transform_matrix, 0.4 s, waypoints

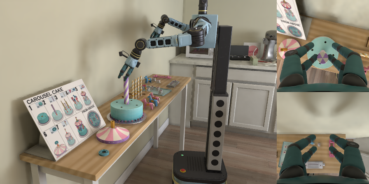R 447 -452 1244, 48 -13 -86, -26 -97 0, 34, tips 19 -25 131, 19 25 131, -19 25 131, -19 -25 131. L 535 516 1123, 48 -2 -87, -4 -100 0, 44, tips 19 30 131, 19 -30 131, -19 -20 131, -19 20 131. Base. Camera 235 1983 1483, 14 -95 -29, -99 -14 0
right matrix: 0.837 -0.255 0.485 0.447 -0.220 -0.967 -0.130 -0.452 0.502 0.002 -0.865 1.244; gripper: 0.034; thumb: 0.019 -0.025 0.131; index: 0.019 0.025 0.131; middle: -0.019 0.025 0.131; ring: -0.019 -0.025 0.131
left matrix: 0.874 -0.037 0.485 0.535 -0.032 -0.999 -0.019 0.516 0.485 0.001 -0.874 1.123; gripper: 0.044; thumb: 0.019 0.030 0.131; index: 0.019 -0.030 0.131; middle: -0.019 -0.020 0.131; ring: -0.019 0.020 0.131
base: 0.000 0.000 0.000

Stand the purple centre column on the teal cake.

right matrix: 0.836 -0.253 0.487 0.447 -0.220 -0.967 -0.125 -0.453 0.502 -0.003 -0.865 1.243; index: 0.019 0.026 0.131; middle: -0.019 0.026 0.131; ring: -0.019 -0.026 0.131
left matrix: 0.874 -0.045 0.484 0.534 -0.037 -0.999 -0.027 0.515 0.485 0.005 -0.875 1.111; gripper: 0.045; thumb: 0.019 0.031 0.130; index: 0.019 -0.031 0.131; middle: -0.019 -0.004 0.125; ring: -0.019 0.004 0.125
